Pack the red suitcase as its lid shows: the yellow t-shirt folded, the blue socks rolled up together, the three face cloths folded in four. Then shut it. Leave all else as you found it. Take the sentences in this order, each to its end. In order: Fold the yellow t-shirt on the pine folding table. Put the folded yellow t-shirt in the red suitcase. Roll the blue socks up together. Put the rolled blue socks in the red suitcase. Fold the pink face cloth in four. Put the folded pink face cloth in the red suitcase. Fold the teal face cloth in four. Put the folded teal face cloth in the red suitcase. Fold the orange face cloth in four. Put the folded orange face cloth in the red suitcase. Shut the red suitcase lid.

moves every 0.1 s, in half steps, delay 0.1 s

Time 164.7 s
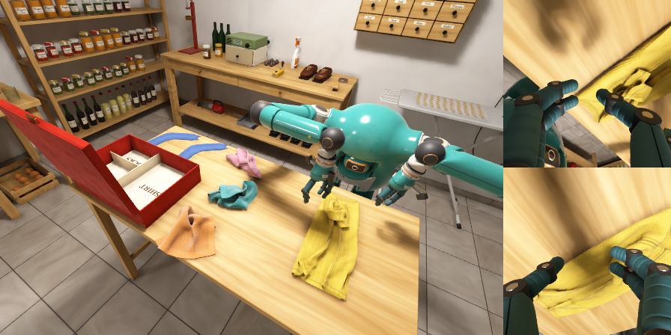C538 R567651403498600495583505555059t500461646i512538647m488537647e516600458 L626649399485598509410490457022t500520645i512481647m488481647e704606368

R530516496503480499500
R530516496503480499500
R532518497503480499500
R531518499503480499500
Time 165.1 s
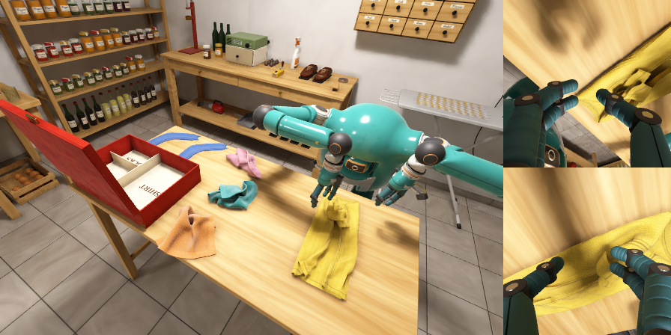C538 R573654402499600497575503566059t500461646i512538647m488537647e518601454 L626649399485598509410490457022t500520645i512481647m488481647e704606368

R533520500503480499500
R533520500503480499500
R533522500503480499500
R536524499503480499500
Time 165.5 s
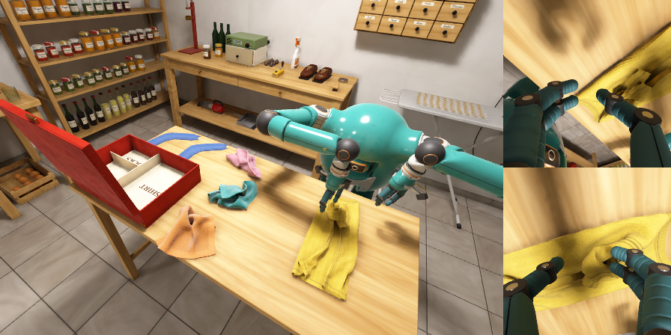C538 R580658402500600499564501577059t500461646i512538647m488537647e522604449 L626649399485598509410490457022t500520645i512481647m488481647e704606368

R536526499502482501500e519506478
R530532501500484500500
R523536502500486500500
R513538501500490500500
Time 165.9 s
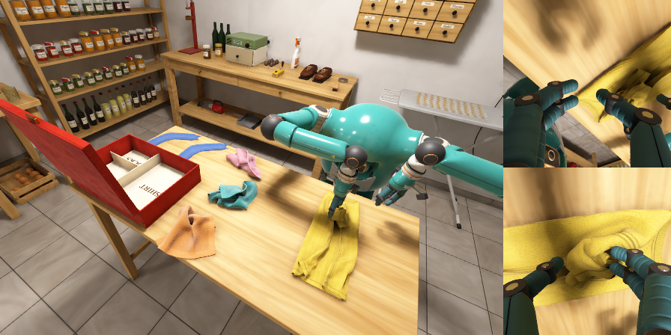C538 R587664402500600500553500585059t500461646i512538647m488537647e526606444 L626649399485598509410490457022t500520645i512481647m488481647e704606368

R504530500
R500518500
hold
Rm500501500
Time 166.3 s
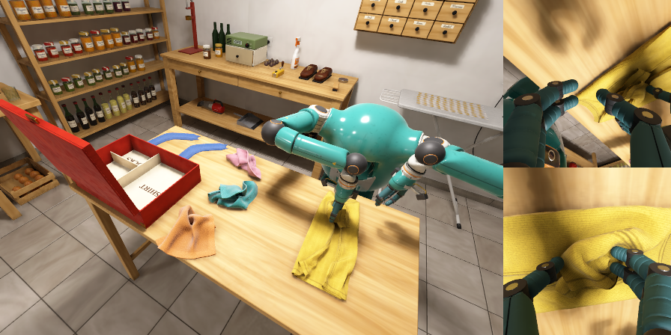C538 R589670402500600500549500587059t500461646i512538647m488537647e526610442 L626649399485598509410490457022t500520645i512481647m488481647e704606368

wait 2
Rt500504500i500496500m500496500
Rt500505500i500495500m500495500
Rt500505500i500495500m500495500
Rt500505500i500495500m500495500
Rt500505500i500495500m500495500
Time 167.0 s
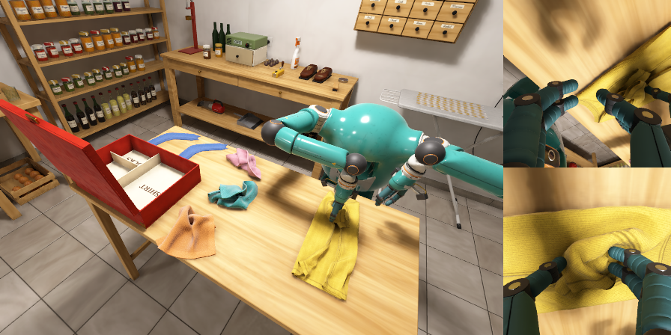C538 R589670402500600500549500587052t500465646i512534647m488534647e526610442 L626649399485598509410490457022t500520645i512481647m488481647e704606368

Rt500505500i500495500m500495500
Rt500505500i500495500m500495500
Rt500505500i500495500m500495500
Rt500506500i500495500m500494500
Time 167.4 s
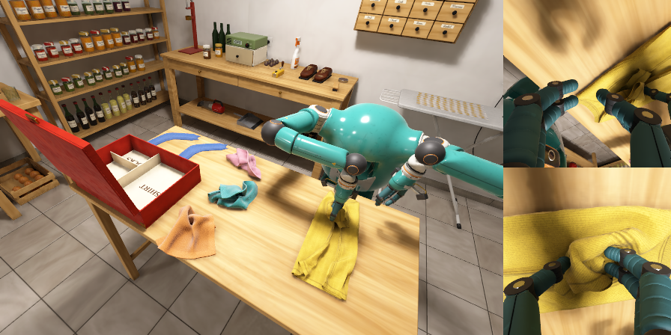C538 R589670402500600500549500587041t500471646i512529647m488529647e526610442 L626649399485598509410490457022t500520645i512481647m488481647e704606368

Rt500506500i500495500m500494500
Rt500506500i500495500m500494500
Rt500506500i500495500m500494500
Rt500506500i500495500m500494500
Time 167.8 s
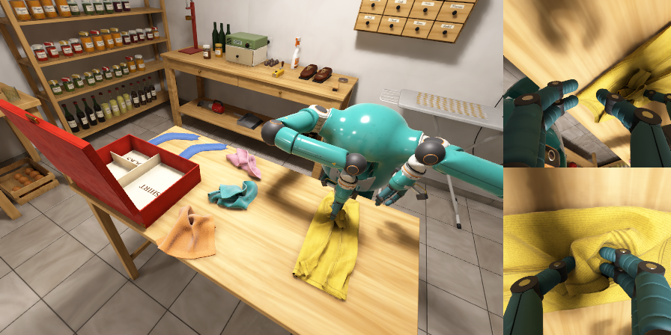C538 R589670402500600500549500587026t500479646i512522647m488522647e526610442 L626649399485598509410490457022t500520645i512481647m488481647e704606368

Rt500506500i500495500m500494500
Rt500506500i500495500m500494500
Rt500506500i500495500m500494500
Rt500506500i500495500m500494500
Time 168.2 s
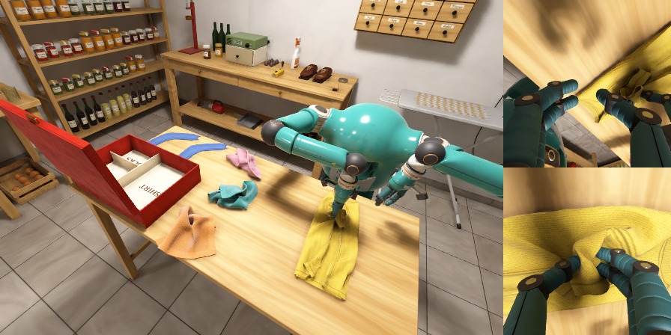C538 R589670402500600500549500587015t500485646i512517647m488517647e526610442 L626649399485598509410490457022t500520645i512481647m488481647e704606368

Rt500506499i500495500m500493499
Rt500506499i500495500m500493499
Rt500506500i500494500m500493500
Rt500506500i500494500
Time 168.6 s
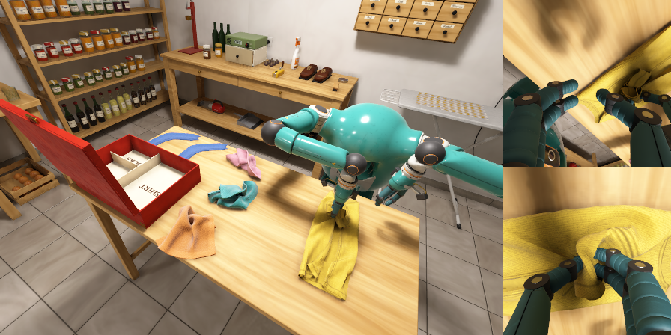C538 R589670402500600500549500587004t500490646i512512647m488511647e526610442 L626649399485598509410490457022t500520645i512481647m488481647e704606368

Rt500501499i500493499m500492499
Ri500492499m500490498
Rt500502498i500491499
Ri500491498
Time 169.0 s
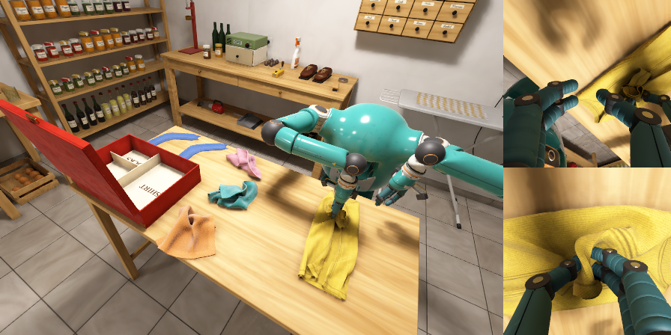C538 R589670402500600500549500587003t500488647i512509648m488507649e526610442 L626649399485598509410490457022t500520645i512481647m488481647e704606368

Rt500511496i500493496m500492496
Rt500522490i500486492m500484492
Rt500531483i500479488m500477487
Rt500532481i500476487m500475486
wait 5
R499490502
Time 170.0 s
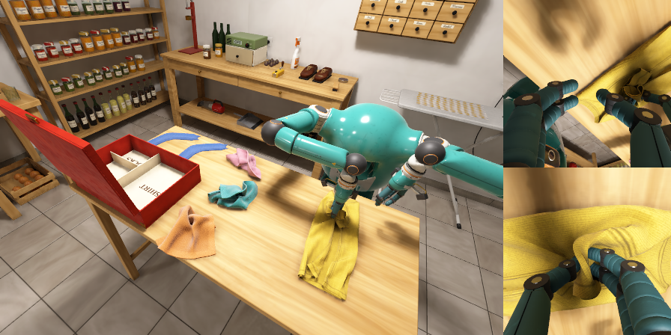C538 R589670402500600500549500587001t500488647i512506647m488506648e526610442 L626649399485598509410490457022t500520645i512481647m488481647e704606368

R496478505
R492468507
R489462510
R485462513
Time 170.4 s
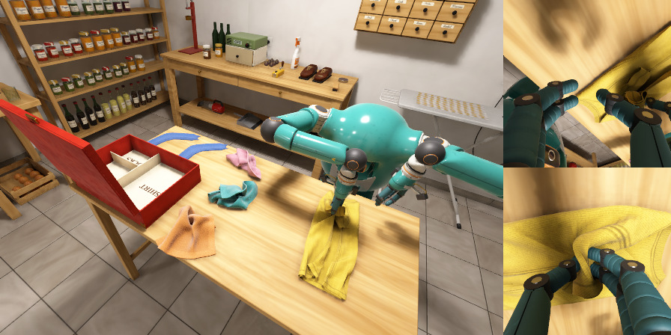C538 R588665403500600500550500587001t500488647i512506647m488506648e525608444 L626649399485598509410490457022t500520645i512481647m488481647e704606368

R482464514
R480468515
R479470517e485480524
R482478516e485484522
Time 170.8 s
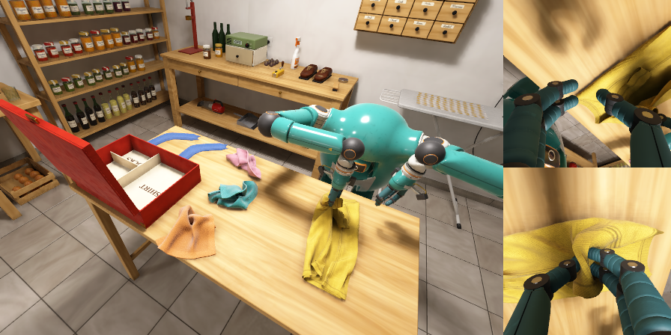C538 R584658406500600500549500587001t500488647i512506647m488506648e523604448 L626649399485598509410490457022t500520645i512481647m488481647e704606368

R484484510e488492516
R491492505e494496508
Re499498502
R500500500
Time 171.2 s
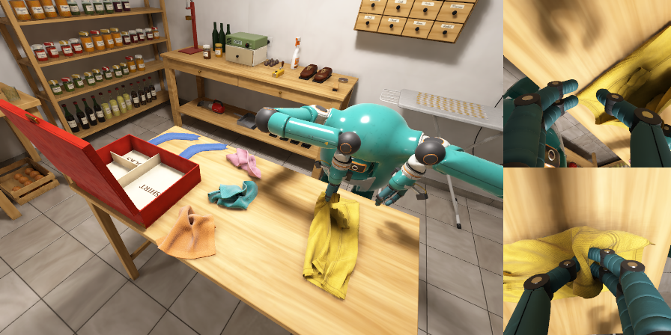C538 R581655408500600500550500587001t500488647i512506647m488506648e520602451 L626649399485598509410490457022t500520645i512481647m488481647e704606368

hold
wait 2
R494500504 L492504498499504497500t500504500i500496500m500496500
R488500508 L486506498495508496500t500510500i500490500m500490500
R479502512 L478510496494510493500
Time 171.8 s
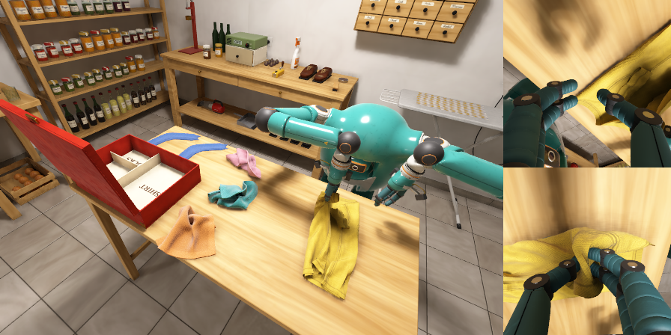C538 R580655409500600500550500587001t500488647i512506647m488506648e520602451 L625649399486599509409491458027t500522646i512479647m488479647e702606368

R475502515 L473512496493510490500
R473502516 L470514497493512490500
R473502516 L470514499493512492500
R471504515 L470516499493512492500
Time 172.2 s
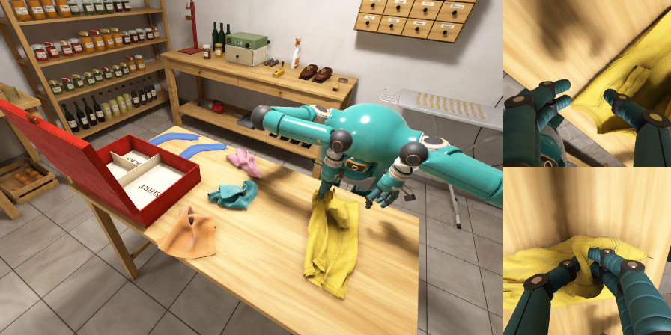C538 R575655412500600500550500587001t500488647i512506647m488506648e516603456 L620652398493600505406495466042t500530646i512471647m488472647e692607365

R470504517 L470516499493512490500
R467506518 L467516500494510493500
R467508518e480502535 L464516501495508496500
R467514518e479504536 L462516502498508499500
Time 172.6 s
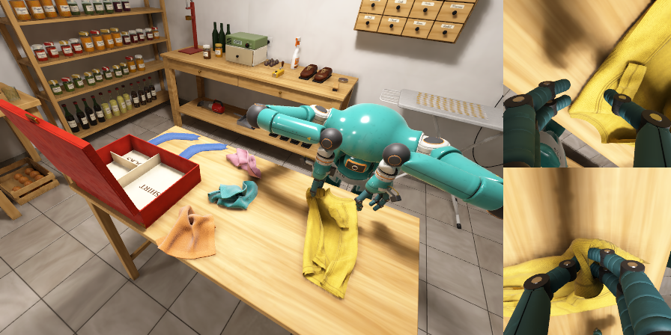C538 R568656416500600500550500587001t500488647i512506647m488506648e512604462 L613655398499600501403500474042t500530646i512471647m488471647e680609364

R465518519e477506540 L462516502500508500500
R462522520e480508539 L462518502500508500500
R462524520 L463520505500508500500
R466526517 L467522505499506502500
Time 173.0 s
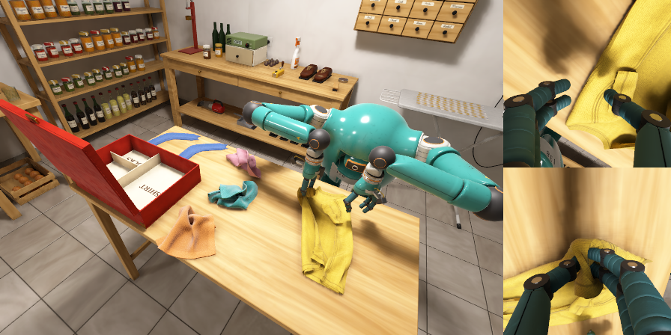C538 R560660420500600500550500587001t500488647i512506647m488506648e507605470 L605659399500600500402500480042t500530646i512471647m488471647e671611365

R469528514 L474522503499504502500
R475524511 L484520501
R483518508 L491516500
R491510505 L496510500500500500500
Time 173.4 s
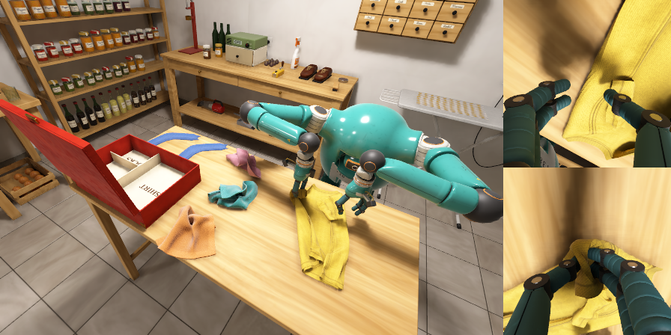C538 R554666423500600500549500587001t500488647i512506647m488506648e504608477 L600663399500600500402500483042t500530646i512471647m488471647e666614365

hold
hold
hold
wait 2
L486500507
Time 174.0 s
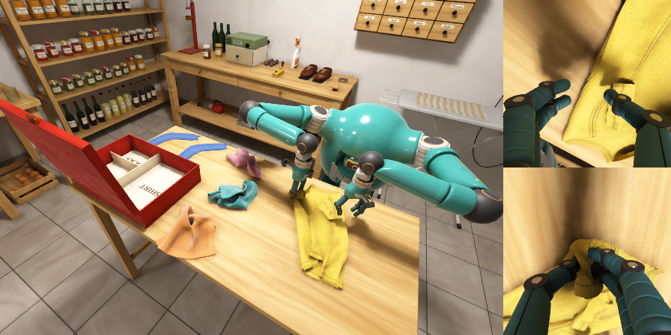C538 R554667423500600500549500587001t500488647i512506647m488506648e504608478 L599664399500600500402500483042t500530646i512471647m488471647e665614365

L471500515
L459500521
L457500522500502500500
L462502520
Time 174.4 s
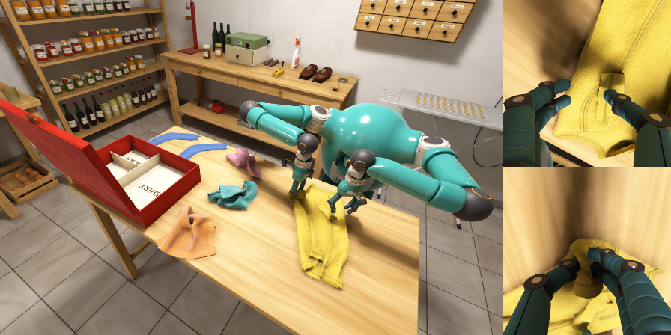C538 R554667423500600500549500587001t500488647i512506647m488506648e504608478 L593664402500600500402500483042t500530646i512471647m488471647e660614367

L468506516
L476512513e476500509
L482520511e484502506
L489524506
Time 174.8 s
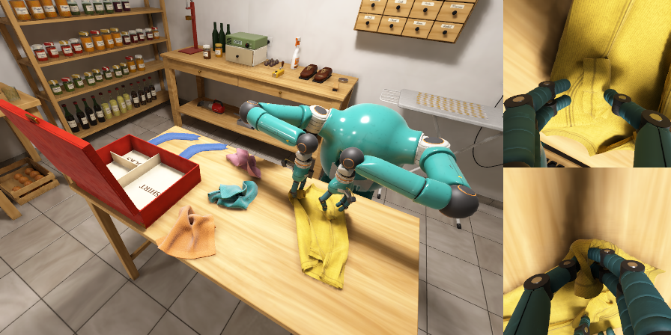C538 R554667423500600500549500587001t500488647i512506647m488506648e504608478 L587666406500600500401500483042t500530646i512471647m488471647e652615369

L494526504
L499516502
hold
hold
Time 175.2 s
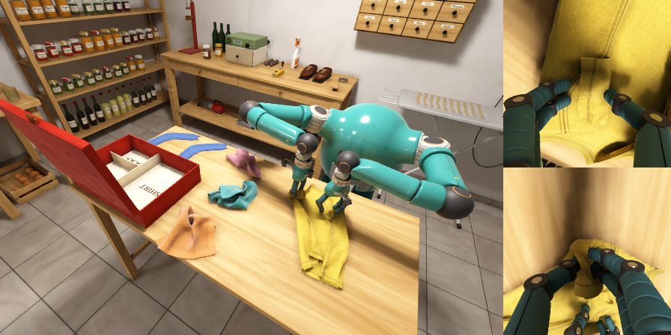C538 R554667423500600500549500587001t500488647i512506647m488506648e504608478 L586670407500600500401500483042t500530646i512471647m488471647e650617370

hold
Lt500499500i500501500m500501500
Lt500495500i500506500m500505500
hold
Lt500495500i500506500m500505500
Lt500495500i500506500m500505500
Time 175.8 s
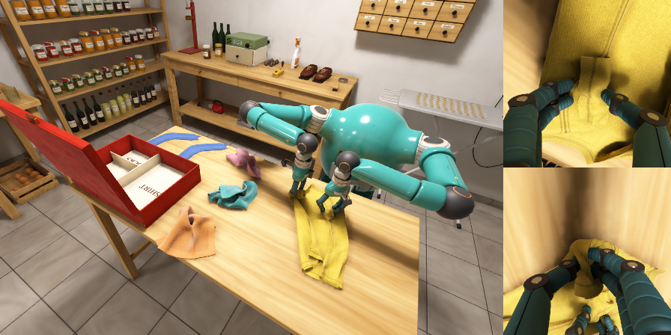C538 R554667423500600500549500587001t500488647i512506647m488506648e504608478 L586670407500600500401500483034t500526645i512476647m488475647e650617370

Lt500495500i500506500m500505500
Lt500495500i500506500m500505500
Lt500495500i500506500m500505500
Lt500495500i500506500m500505500
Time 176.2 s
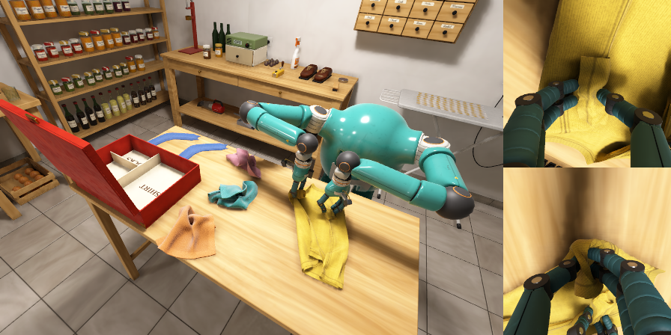C538 R554667423500600500549500587001t500488647i512506647m488506648e504608478 L586670407500600500401500483022t500520645i512482647m488481647e650617370

Lt500495500i500506500m500505500
Lt500495500i500506500m500505500
Lt500495500i500506500m500506500
Lt500495500i500506500m500506500
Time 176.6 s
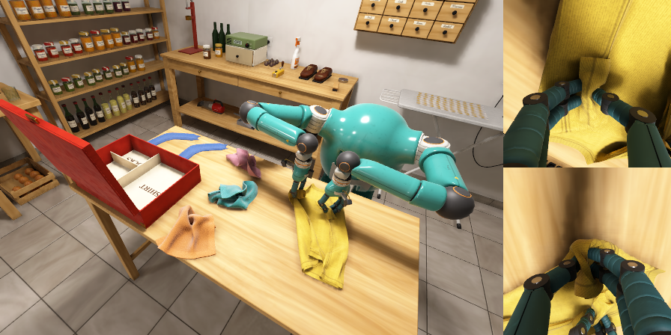C538 R554667423500600500549500587001t500488647i512506647m488506648e504608478 L586670407500600500401500483010t500514646i512489647m488487647e650617370

Lt500495500i500506500m500506500
Lt500494500i500507500m500506500
Lt500494499i500507499m500506499
Lt500493499m500507499
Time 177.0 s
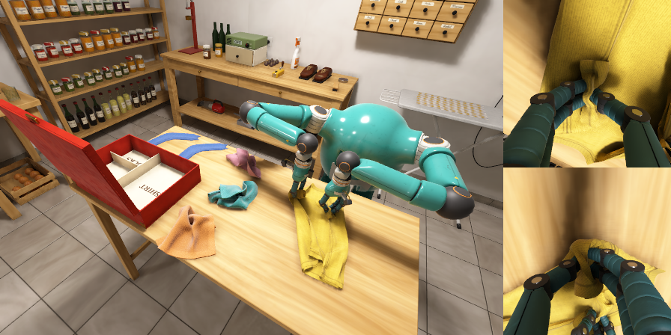C538 R554667423500600500549500587001t500488647i512506647m488506648e504608478 L586670407500600500401500483000t500510647i512494648m488492648e650617370

Lt500498499m500508499
Lt500491496i500509496m500507497
Lt500480490i500518491m500515492
Lt500471484i500524487m500521488
Lt500470482i500526486m500522487
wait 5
L501494498500506500500
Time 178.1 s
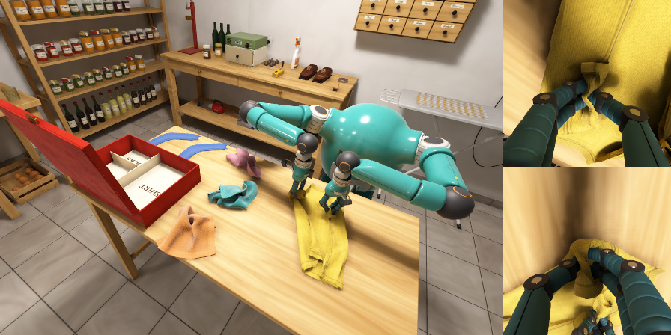C538 R554667423500600500549500587001t500488647i512506647m488506648e504608478 L586670407500600500401500483000t500508646i512496648m488495647e650617370

L504484497500510500500
L506476496500512500500
L511474496500514500500
L514474493500516500500
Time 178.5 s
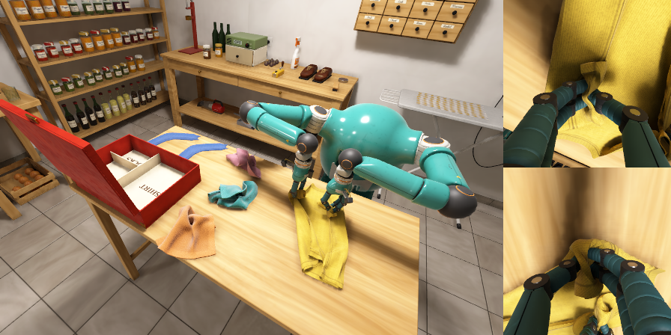C538 R554667423500600500549500587001t500488647i512506647m488506648e504608478 L587667406500600500400500491000t500508646i512496648m488495647e651615369

L515476492500516500500
L517478492500516500500
L519482491500516500500
L523484489500516500500
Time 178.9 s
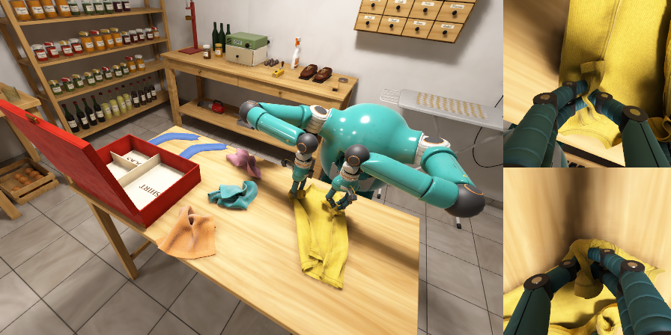C538 R554667423500600500549500587001t500488647i512506647m488506648e504608478 L590662405500600500400500503000t500508646i512496648m488496647e654613368

L526484488500516500500
L528484487500516500500
L530486483500516500500
L533488480500516500500
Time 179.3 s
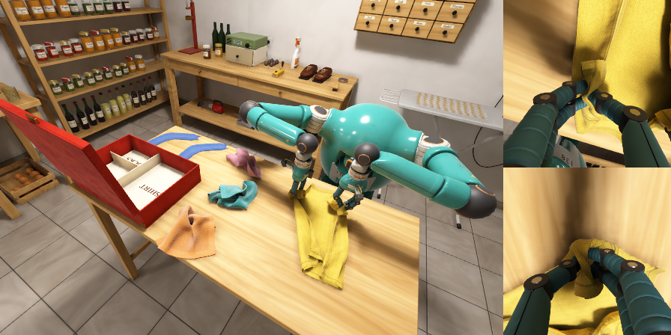C538 R554667423500600500549500587001t500488647i512506647m488506648e504608478 L597658401500600500401500516000t500508646i512496648m488496647e662611366

L535490481500514500500
L531494486501512498500
L523496489501510498500
hold
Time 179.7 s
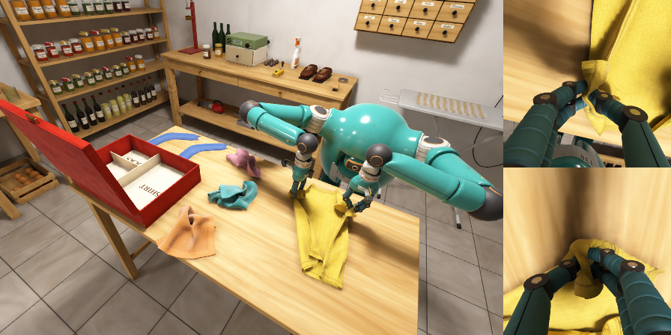C538 R554667423500600500549500587001t500488647i512506647m488506648e504608478 L603656398500600500403500525000t500508646i512496648m488496647e668611365

hold
L500500500
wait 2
R503500499 L506500496499504502500
L512502492499510502500
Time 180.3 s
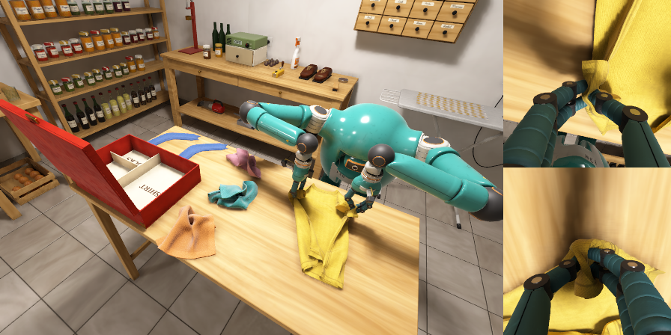C538 R554667423500600500549500587001t500488647i512506647m488506648e504608478 L604656397500600500403500526000t500508646i512496648m488496647e669611365

R504500497 L520502490500514500500i500525486
R504500497 L523502489500516500500
R504500497 L526504488500518500500
R504500497 L526504486500518500500
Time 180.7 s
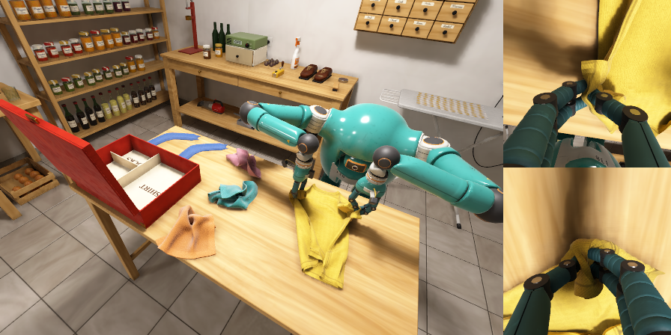C538 R554667423500600500549500587001t500488647i512506647m488506648e504608477 L607657396500600500406500535000t500508646i512496648m488496647e674612364

R504500497 L527504484498520499500m500521488
R504500495 L527506484498520499500
L529506485500518500500
R504500497 L529506485500518500500
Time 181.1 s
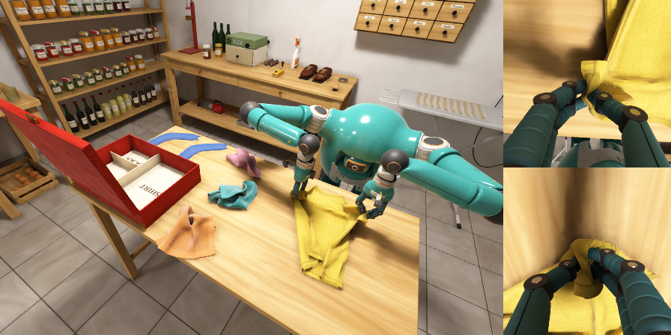C538 R555667422500600500549500587001t500488647i512506647m488506648e504608476 L613658392500600499412500548000t500508646i512496648m488496647e681613364

R504500495 L529508485500518500500
R504500495 L529508485500518500500e539498502
R504500495 L530508483500518500500
R504500497 L530508483500518500500
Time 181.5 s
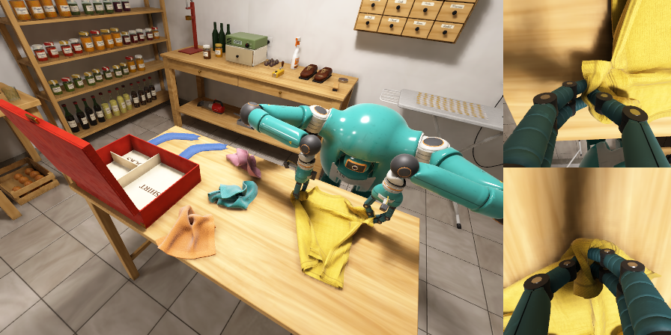C538 R556667421500600500549500587001t500488647i512506647m488506648e505608475 L619659389500600499419500559000t500508646i512496648m488496647e689614364

R504502495 L532510484500518500500
R504502495 L533512482500518500500
R504502495 L533514480500518500500
R503500495 L533514480500518500500
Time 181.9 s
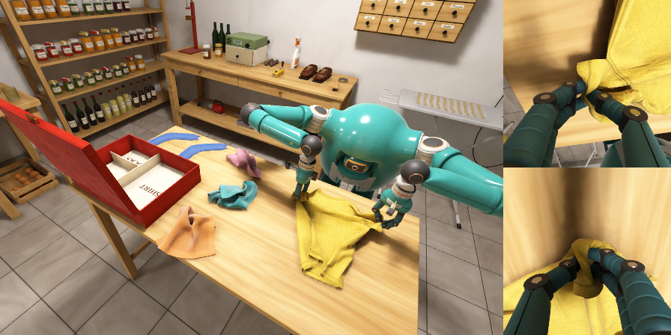C538 R557667420500600500549500587001t500488647i512506647m488506648e505609474 L626661385500600499428500569000t500508646i512496648m488496647e697615365

R503500493 L533516480500518500500
R503502493 L533516480500518500500
R503502495 L528514482500514500500
L521510488500510500500
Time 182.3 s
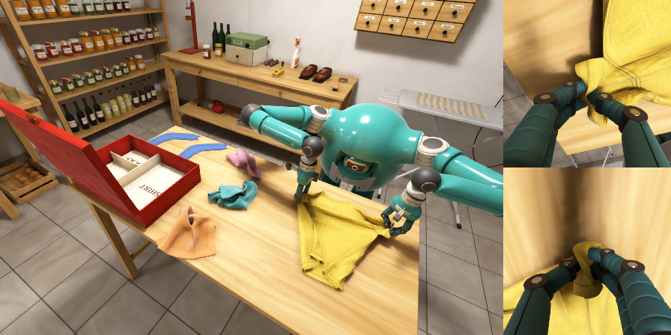C538 R558667419500600500549500587001t500488647i512506647m488506648e506609472 L633665381499600500438500579000t500508646i512496648m488496647e707616367

L511506494498506499500
R500500500
hold
hold
